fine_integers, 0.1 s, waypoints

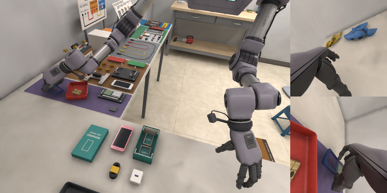R 427 -707 31, -13 -56 -82, 93 -35 9, 26, tips 14 18 109, 23 75 110, 5 44 65, -12 42 58, -28 40 52. L 619 152 97, 1 0 -100, -83 -55 -1, 96, tips 15 12 123, 26 -105 124, 5 -106 125, -16 -106 122, -40 -102 103. Base. Camera 942 -80 585, -74 -17 -65, -29 96 8
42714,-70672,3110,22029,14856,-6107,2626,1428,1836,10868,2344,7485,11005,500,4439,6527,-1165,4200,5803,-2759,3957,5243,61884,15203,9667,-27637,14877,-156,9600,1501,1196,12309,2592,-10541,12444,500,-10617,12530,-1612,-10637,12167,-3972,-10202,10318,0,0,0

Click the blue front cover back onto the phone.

42708,-70401,3860,22050,14934,-6205,1139,1616,2880,10610,2245,6290,10602,500,4491,6419,-1165,4300,5614,-2735,3961,5242,61854,15216,9616,-27637,14878,-156,9600,1500,1195,12310,2592,-10540,12445,500,-10616,12531,-1612,-10637,12167,-3972,-10201,10319,3,-31,-2
